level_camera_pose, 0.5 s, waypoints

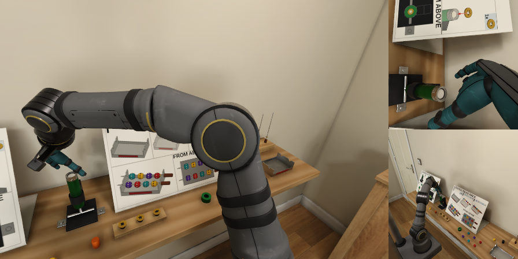R -300 338 404, 26 93 25, -92 15 37, 58, tips 13 -8 104, 13 88 104, 5 36 62. Base. Camera 516, 3 44 90, 100 -7 0
R425585351526593525408515537058t500500500i500500500m500500500 B500500500

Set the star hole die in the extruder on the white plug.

R431582352524596517415512552034t500516490i500480488
